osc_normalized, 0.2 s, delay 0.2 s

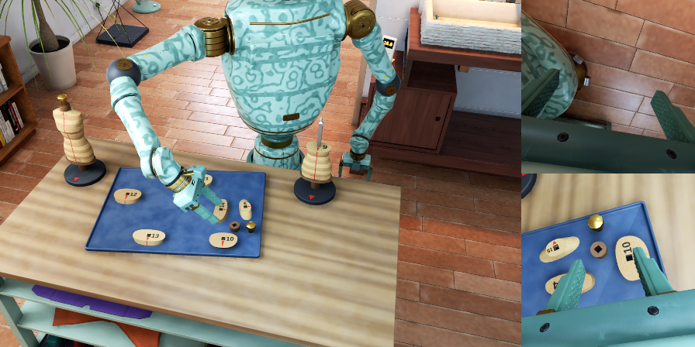R 526 -342 939, 22 62 -76, 94 -35 -1, 58. L 12 358 462, 0 0 -100, 47 88 0, 110. Base. Camera 1453 -477 1862, -73 21 -65, 27 96 0

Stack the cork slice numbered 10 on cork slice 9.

[0.021, -0.045, -0.055, 0.003, -0.001, 0.006, -0.05, 0.000, 0.000, 0.000, 0.000, 0.000, 0.000, -1.00, 0.000, 0.000, 0.000]
